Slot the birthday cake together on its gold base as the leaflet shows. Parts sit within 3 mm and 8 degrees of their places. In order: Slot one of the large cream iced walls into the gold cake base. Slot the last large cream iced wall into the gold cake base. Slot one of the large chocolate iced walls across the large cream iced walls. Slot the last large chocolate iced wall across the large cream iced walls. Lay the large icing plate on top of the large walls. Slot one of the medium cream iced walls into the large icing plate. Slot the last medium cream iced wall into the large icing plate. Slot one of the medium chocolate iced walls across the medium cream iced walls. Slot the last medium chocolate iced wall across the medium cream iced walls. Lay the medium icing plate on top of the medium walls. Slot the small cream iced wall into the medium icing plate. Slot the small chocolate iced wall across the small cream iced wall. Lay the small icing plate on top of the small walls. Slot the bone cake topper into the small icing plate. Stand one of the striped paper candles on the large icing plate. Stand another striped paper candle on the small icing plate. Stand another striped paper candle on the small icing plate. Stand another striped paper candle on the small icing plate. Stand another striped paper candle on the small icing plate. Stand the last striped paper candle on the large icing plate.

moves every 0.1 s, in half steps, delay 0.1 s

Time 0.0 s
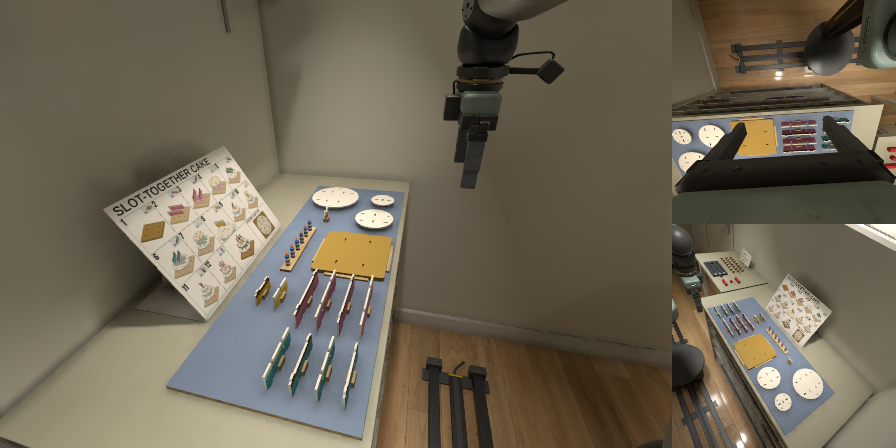C531 R551554372500600500476500403110e561486283

hold
B500497500
B500488500
B499476500
B499464500
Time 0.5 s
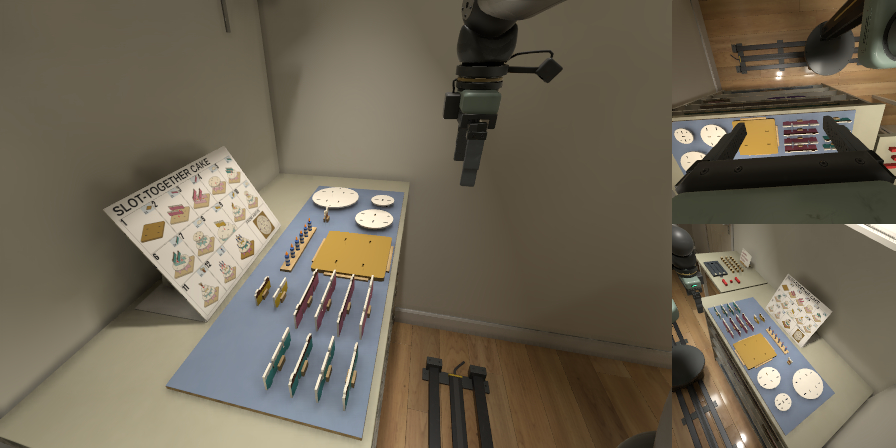C531 R552554377500600500476500403110e562486288

B500454500
B499447500
B498442501
B499439501
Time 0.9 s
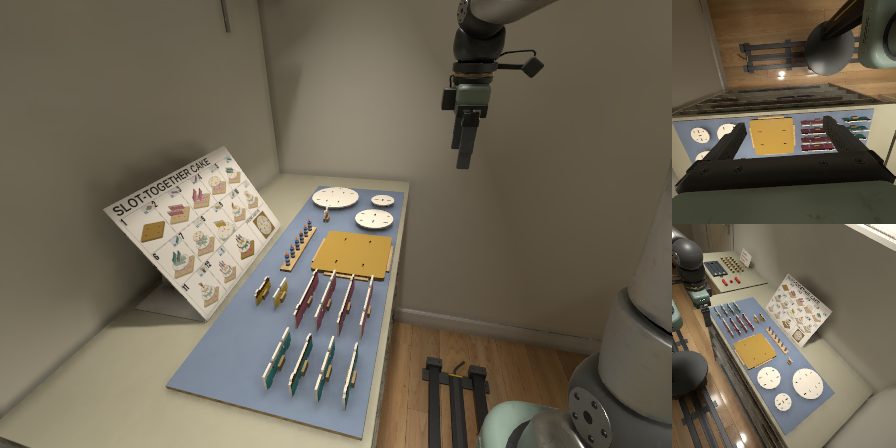C531 R559554399500600500476500403110e568486310

B499437500
B499439500
B499443500
B499449500
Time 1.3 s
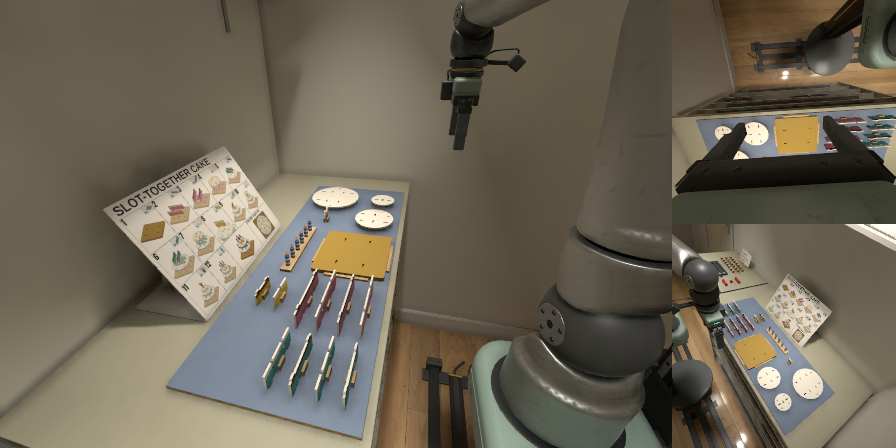C531 R565554426500600500476500403110e575486337

B499456500
B499466501
B500477501
B500489500
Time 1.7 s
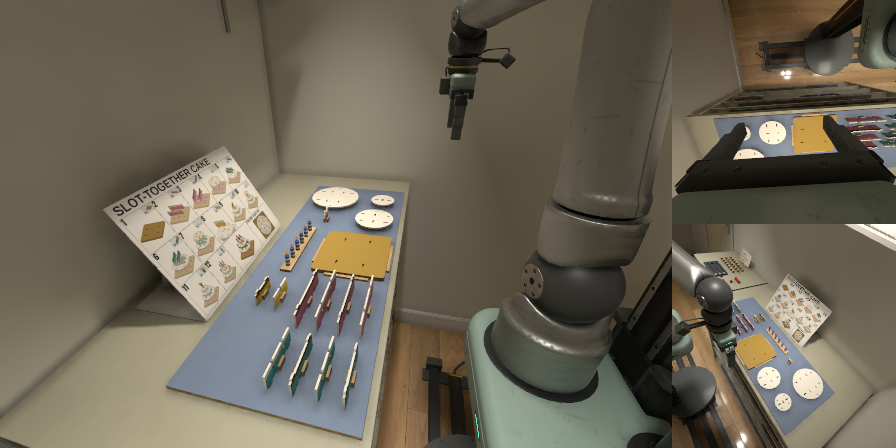C531 R569554442500600500477500403110e579486352

hold
hold
hold
hold
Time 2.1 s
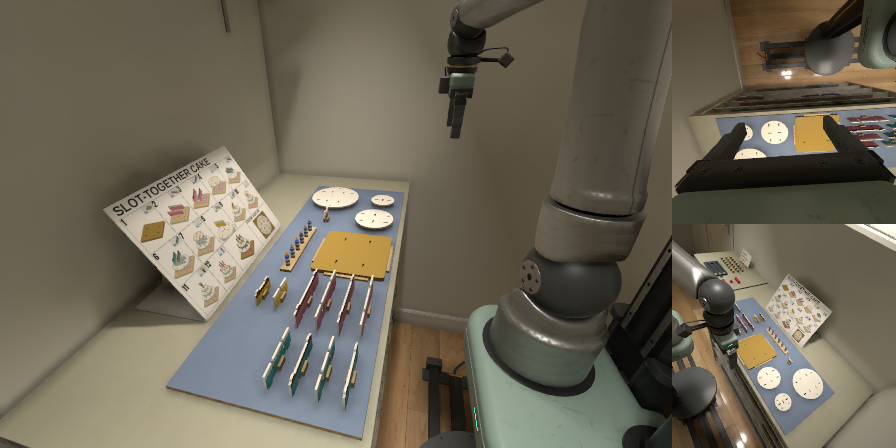C531 R569554442500600500476500403110e579486352

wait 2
R498502499498500499500
R494508494496498495500
R487516487492494490500
R482524480487492487500
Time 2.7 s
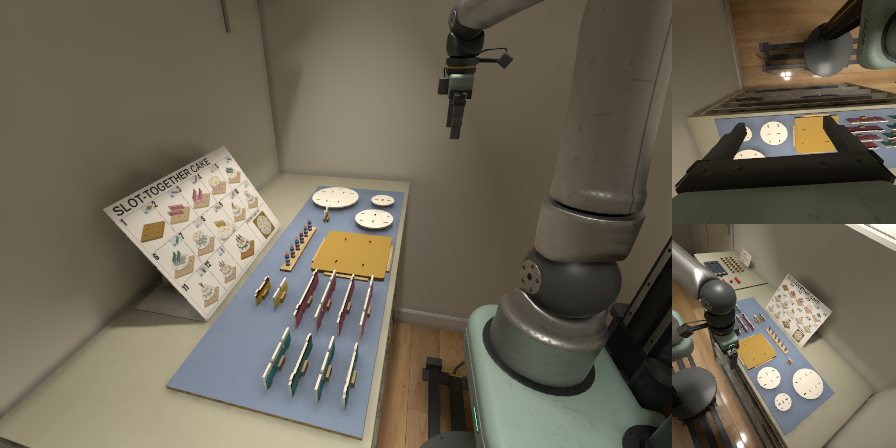C531 R568555441503600498478498403110e579486354

R479530476484490484500
R477532472483488478500e497506524
R476532467481486473500e499506530
R477530465482482468500e496508530
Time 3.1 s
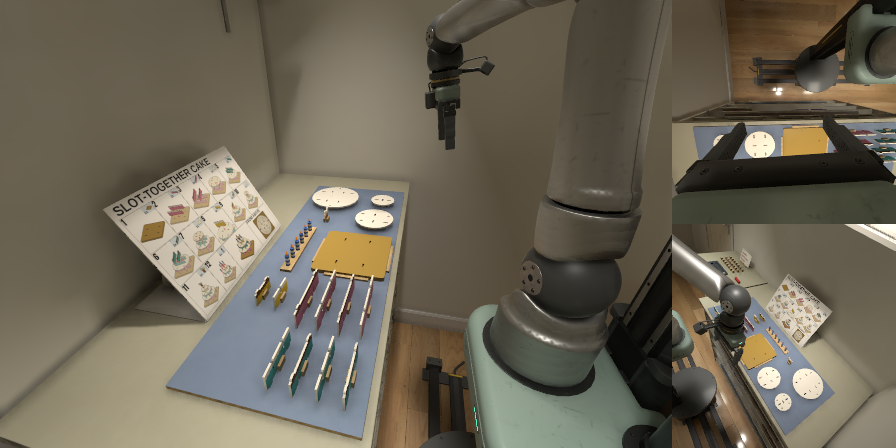C531 R563562435518597486485489402110e578487359

R474528466484480465500e494510534
R474522469487478462500e495510536
R475514471493474461500e495512536
R472510476497472461500e495514539
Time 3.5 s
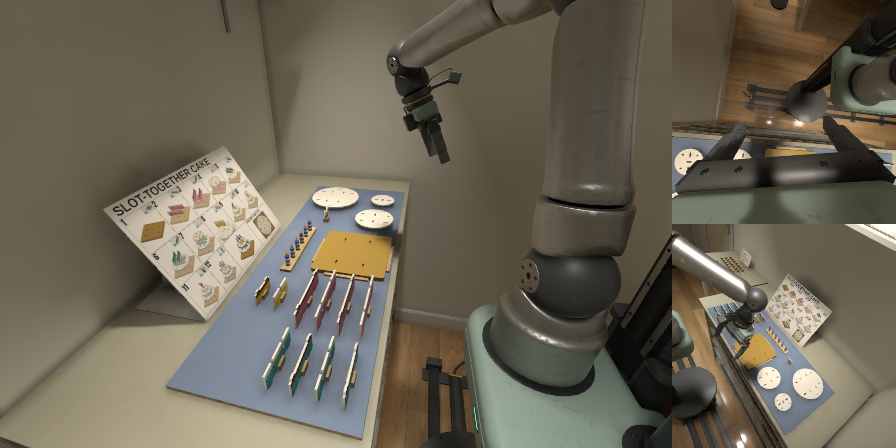C531 R558567428547586481497481402110e576490367

R463520485502468466500e496518549
R449542493502460478500e500526563
R427562487497454493500e500534570
R398570468489448510500e498540573
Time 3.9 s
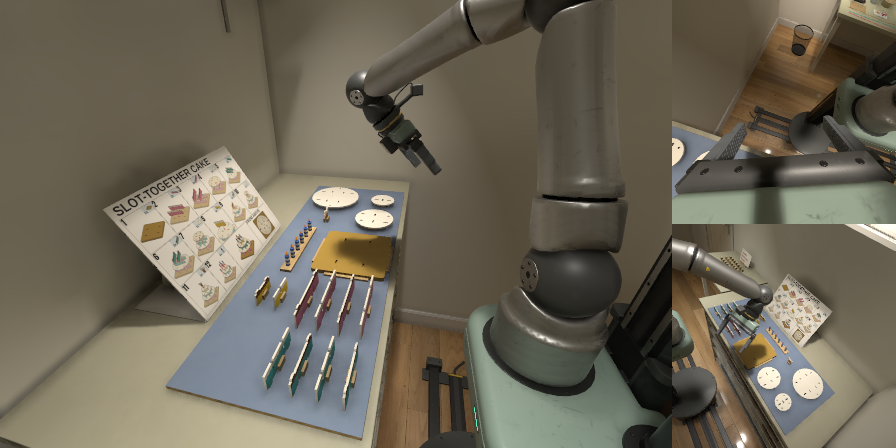C531 R548574425567574499520480404110e576495380

R377568445481444521500e495542571
R373556427476446528500e492546568
R381542415476450532500e494546564
R394526409476452532500e495546560
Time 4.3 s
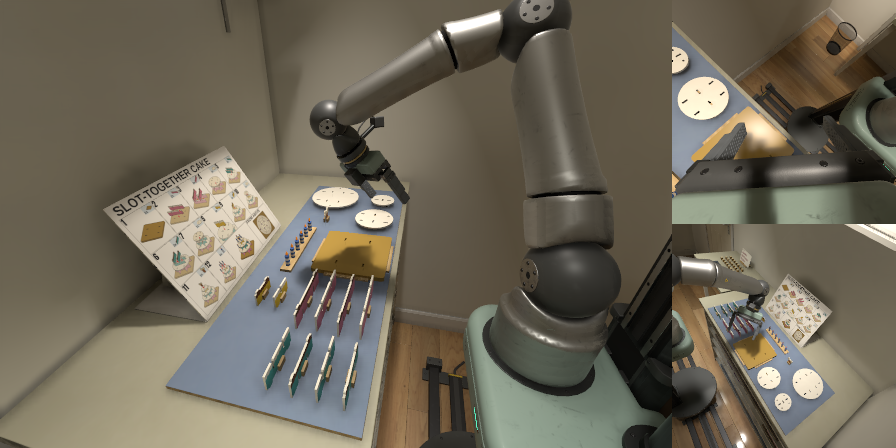C531 R521588412551585513561475425110e574505395

R405514409478456533500e495548555
R418502412478462533500e496548549
R432490415480466530500e496544542
R443482424481470528500e497540536
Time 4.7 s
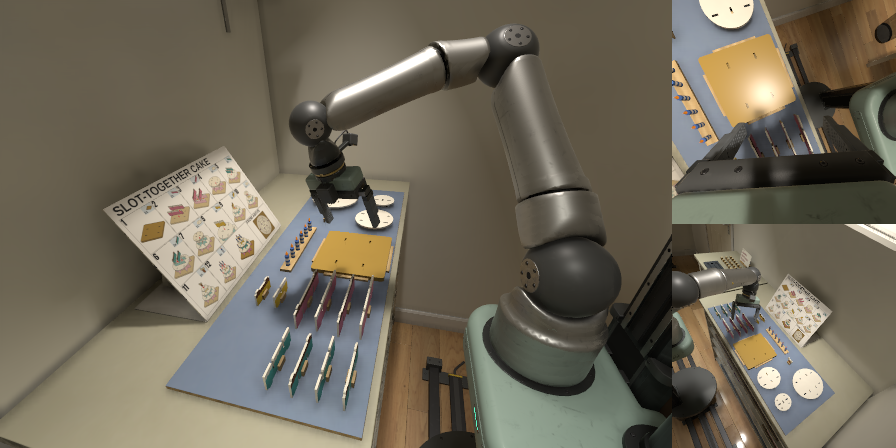C531 R501590392525596511586483453110e573516406

R457480435485476526500e499538532
R467480446487480522500e500532528
R474480457490484517500e499526521
R483484469492490514500e499520513
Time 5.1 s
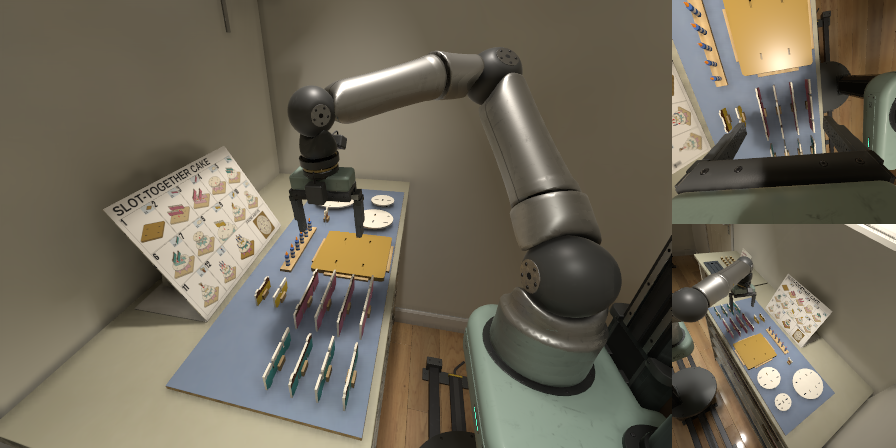C531 R492585378505600503595496470110e572523412

R491490480495494509500e501512510
hold
hold
hold
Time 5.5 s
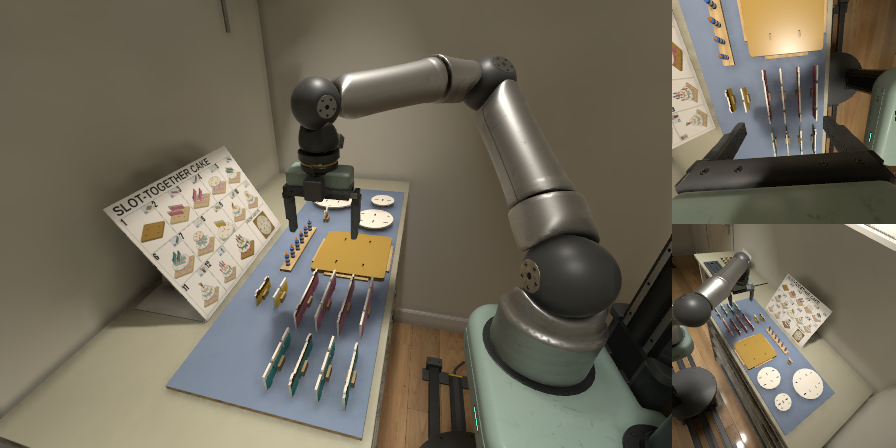C531 R490583375500600500597500474110e572524413

hold
R500504500e500506500
R500516500e500518500
R500532500e500532500
R500546500e500540500
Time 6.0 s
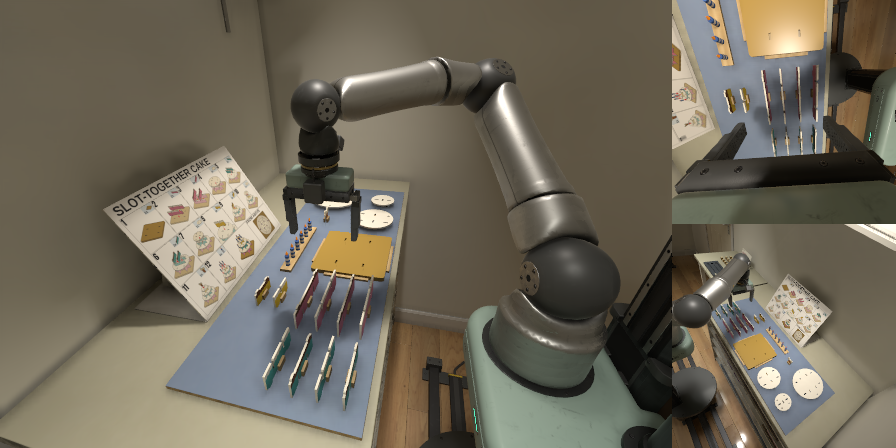C531 R490586375500600500597500474110e572528413

R500554500e499544502
R500546500e499542502
R500536500e502538501
R500536500e503538499
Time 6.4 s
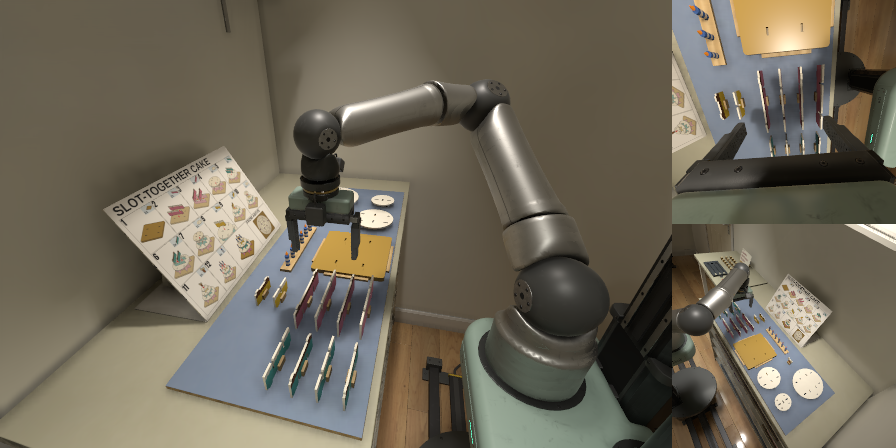C531 R490597375500600500597500474110e572537413

R500538500e501540498
R500540500e500542500
R500534500e500540500
R500520500e501530498
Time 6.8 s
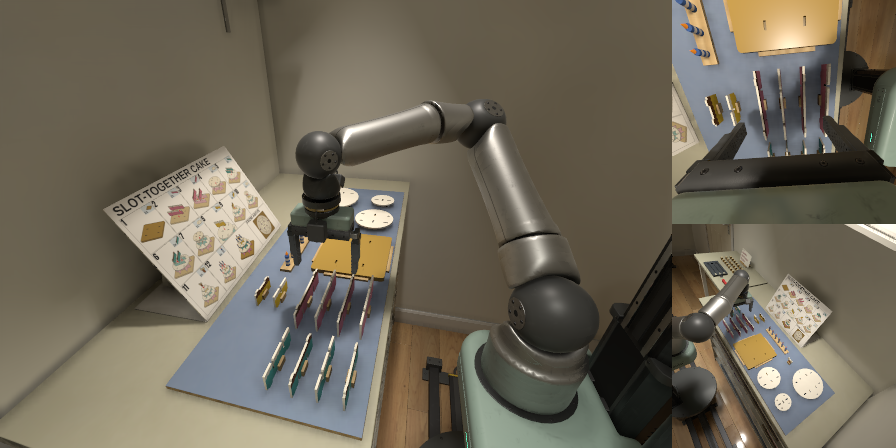C531 R490605375500600500597500474110e572547413

Re501512498
hold
hold
hold
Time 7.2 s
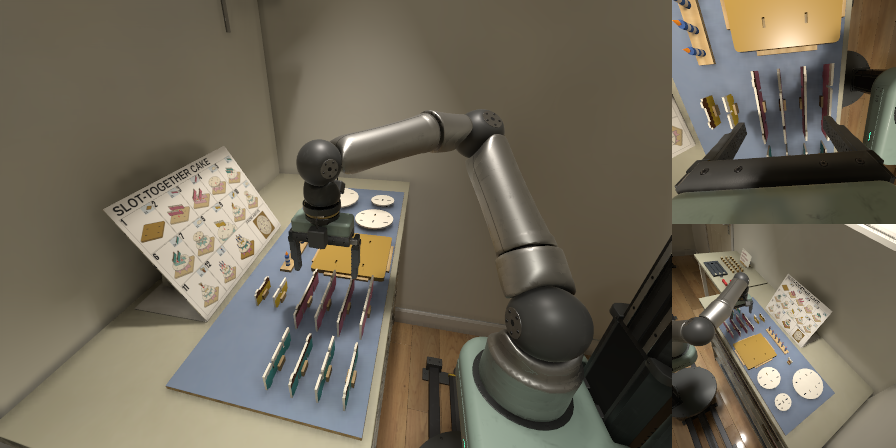C531 R490606375500600500597500474110e572548413

hold
R499516502500500500460
R499530502498500499460
R497540501498500499460
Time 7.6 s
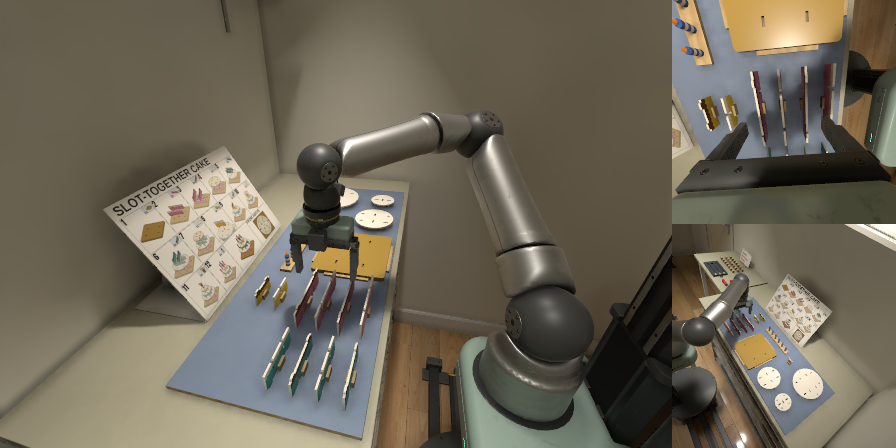C531 R490609375500600500597500474089e572549413

R496544502499500502460
R498536503499500502460
R499524502500500500480
R500510500
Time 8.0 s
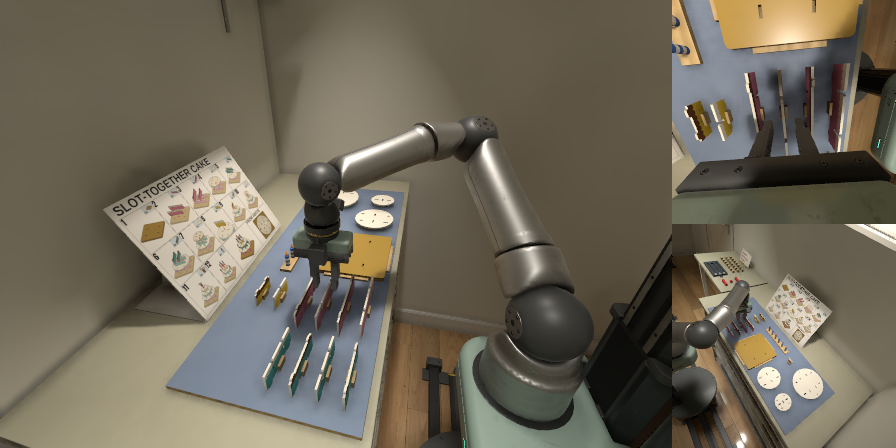C531 R490617375500600499597500474020e571551415

hold
R500500500
hold
hold
hold
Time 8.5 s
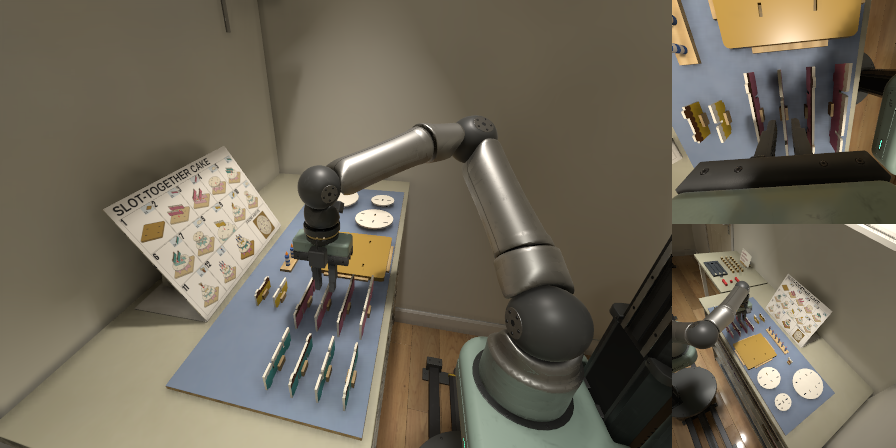C531 R490618375500600500597500474020e571552415

R500518500
R500534500
R500534500
R500528500e495514509
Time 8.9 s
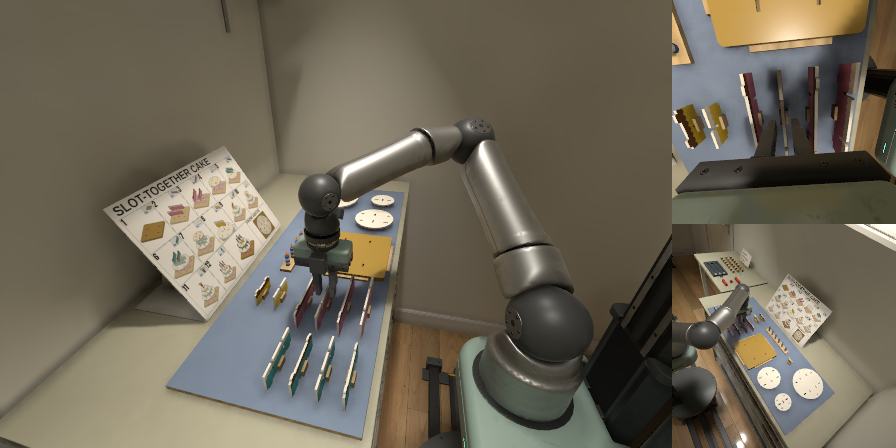C531 R490624375500600500597500474020e570553416

R500516500
hold
hold
R500500500500500500480
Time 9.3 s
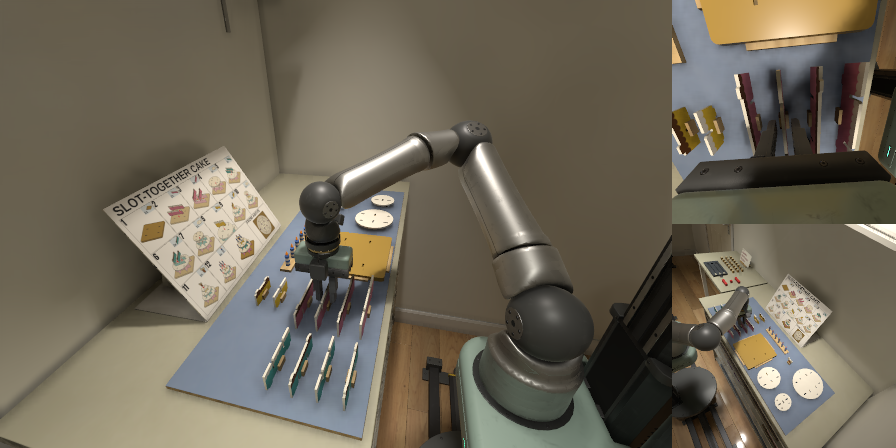C531 R490626375500600500597500474020e569554417

hold
hold
hold
R500490500
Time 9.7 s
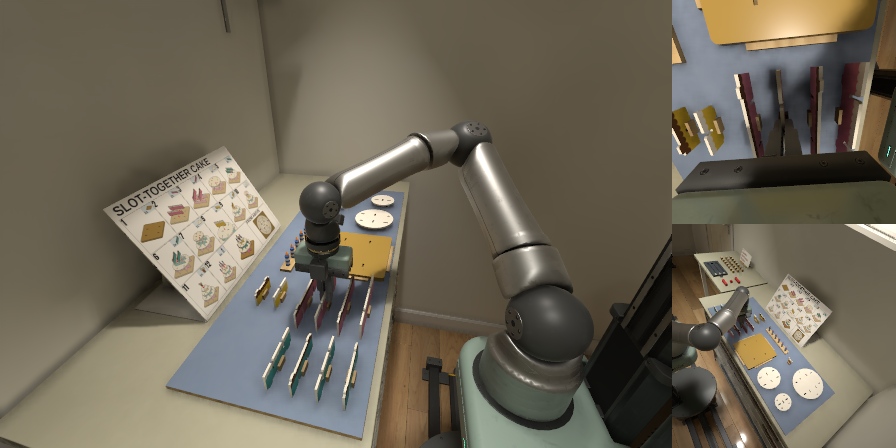C531 R490626375500600500597500474003e569554417

R500470500
R505456519
R509456552499500497500
R512470582499500495500e535514512
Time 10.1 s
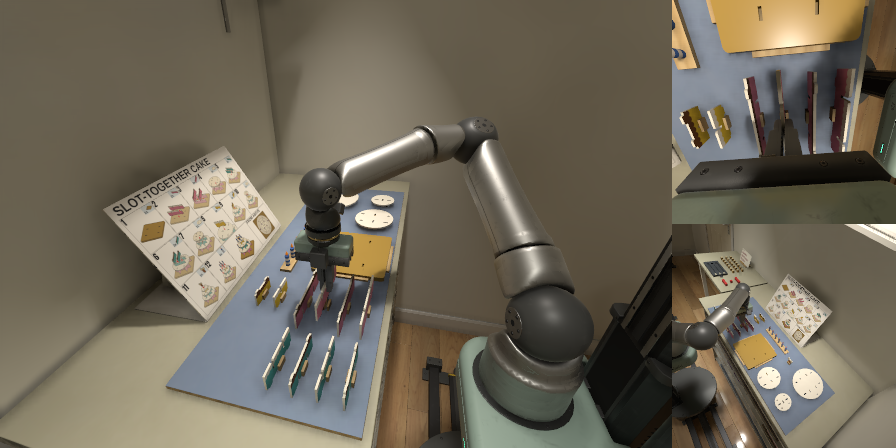C531 R491618381501600499597499474003e573552416

R515488595499500495500e534524518
R519500602499500495500e530524516
R516502602500500493500e525522513
R516502602500500493500e517520510
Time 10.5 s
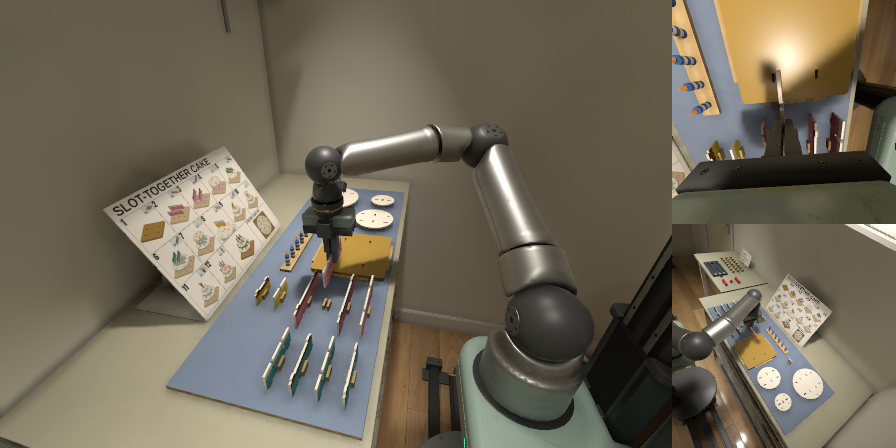C531 R494616403505600498596494474003e580558420

R516502602500500493500e515518509
R516508591e508518510
R512518574500500496500e506520510
R510524550
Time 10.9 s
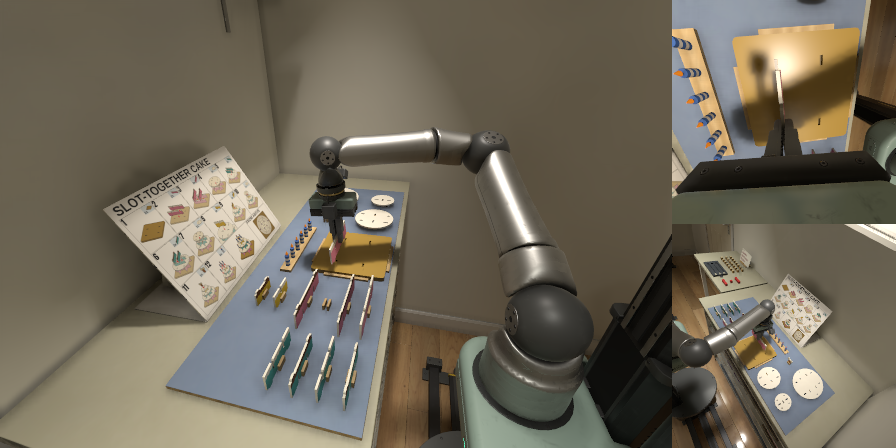C531 R498618423510599497596490474003e582562422

R503526523
R501518505
hold
R500502500
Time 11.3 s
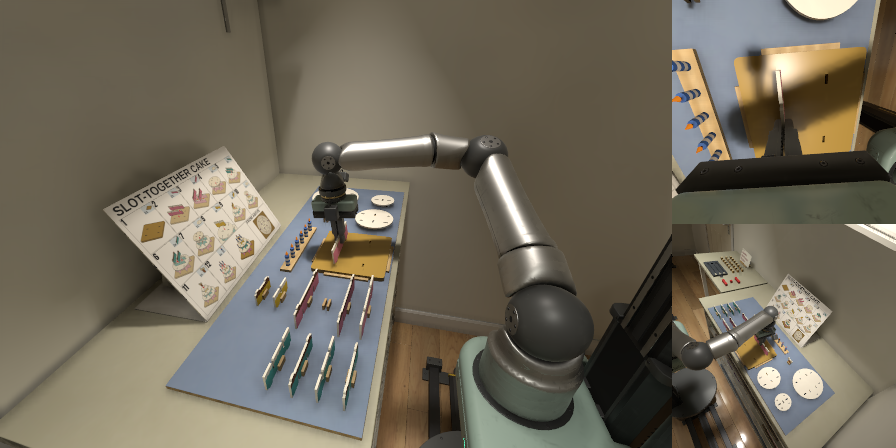C531 R498622426510599497596490475003e583564423

hold
hold
R500504500
R500506500
R497504501
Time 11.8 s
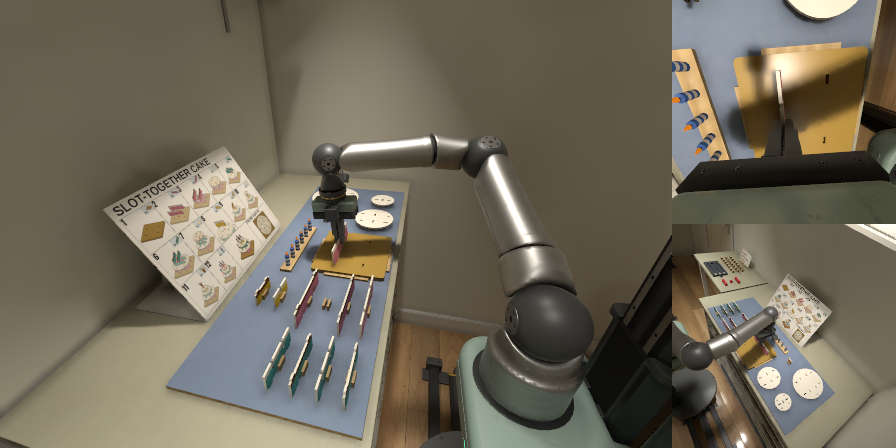C531 R498623426510599497596490474003e583564423

R497504501
R497504501
R497502501
R500504500501500505500
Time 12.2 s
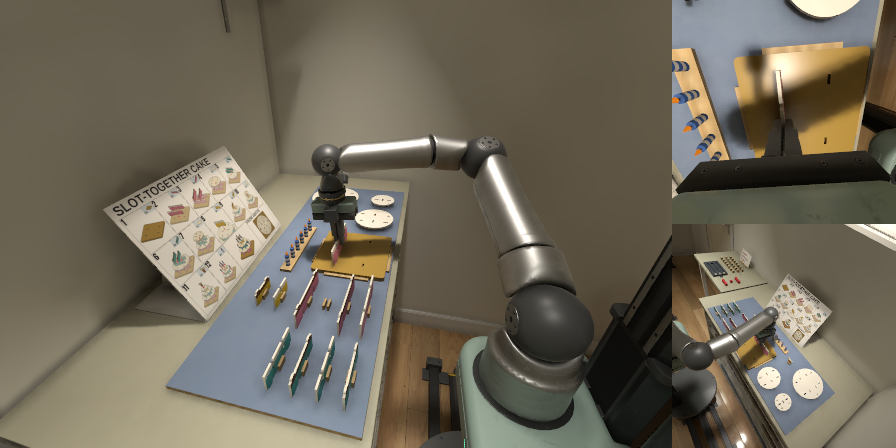C531 R498623426510599497596489475003e582565423

R503506499503500514500
R503506499503500514500
R503504499503500511500
R501504498502500508500
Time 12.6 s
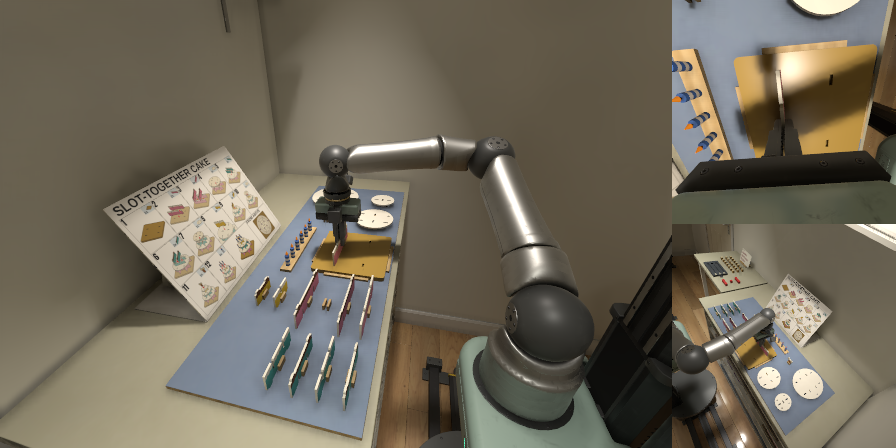C531 R498624426501600499597499474003e588565423

R500504500
R500504500
hold
R500504500500500500510
